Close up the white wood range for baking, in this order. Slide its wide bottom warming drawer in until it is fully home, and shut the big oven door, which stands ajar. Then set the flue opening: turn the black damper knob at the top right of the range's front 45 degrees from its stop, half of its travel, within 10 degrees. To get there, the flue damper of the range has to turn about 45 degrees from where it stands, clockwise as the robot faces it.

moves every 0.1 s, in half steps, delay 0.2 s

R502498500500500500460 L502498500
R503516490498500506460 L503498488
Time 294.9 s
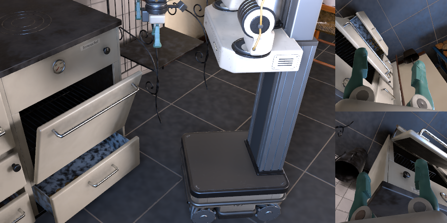C537 R476660619500600500509500400072e539561621 L496645535500600500509500400072e566556536

R506542473497498516460 L506498468
R511570455496496526500 L507500453
R514588443497494534500 L506500449
R515598435495494538500 L505498462
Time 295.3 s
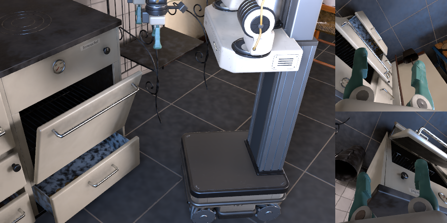C537 R477667614492600498510499401072e538562620 L496645530500600500509500400072e566556535

R515600433495494538460 L503498480
R515600433493496537460
R515602433493496537472
R515602435495496536500
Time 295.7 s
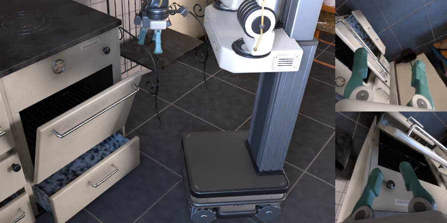C537 R479687602468595495514499401013e530568611 L497645525500600500509500400072e566556535

R517600435495498534500
R517600435495498534500
R517600435495498534500
R517602435495498534500
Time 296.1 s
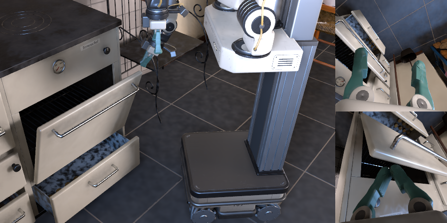C537 R481705591450586492515499401000e521580598 L497645525500600500509500400072e566556535

R519602434495498534500
R518588443496498530500
R515570455498498524500
R510542473497498514500
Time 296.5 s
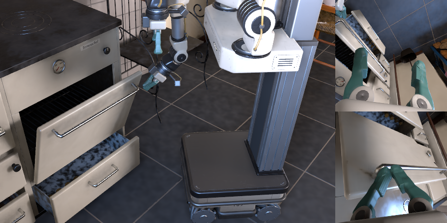C537 R484726577431572488517500401000e518611578 L497645525500600500509500400072e566556535

R505520488
hold
hold
R502498502
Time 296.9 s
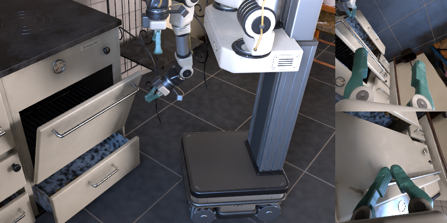C537 R485732573427567487517500402000e520619575 L497645525500600500509500400072e566556535

hold
hold
R502498502 L502498504
hold
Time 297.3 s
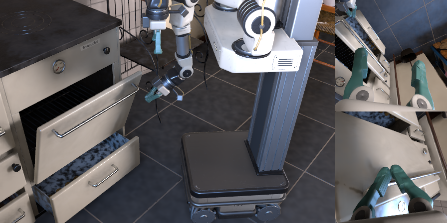C537 R485732573427567487518500402000e520619575 L497645525500600500509500400072e566556535

hold
hold
hold
R502502502 L502502502
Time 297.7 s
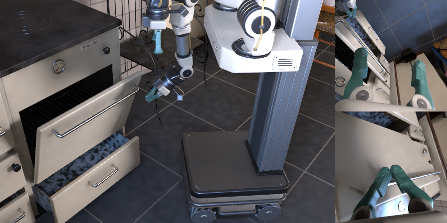C537 R486732573427567487518500402000e520619575 L497645525500600500509500400072e566556535

R502510502e498512502 L502510502e502512500
R502520500e498522502 L502520502e502524500
R500528500e500530500 L502528500e504534500
R500536500e500538500 L502534500e502538500
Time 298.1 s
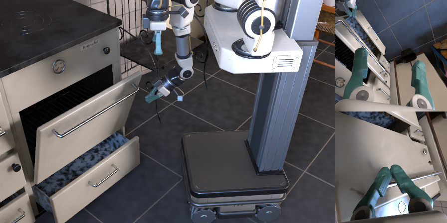C537 R486734573427567487518500402000e520621575 L497648525500600500509500400072e566559535

R500544502e500548500 L502544502e500544500
R502552502e500556500 L502552502e496548500
R502556502e500558500 L502556502e494548500
R502554500e500556500 L502554502e496548500
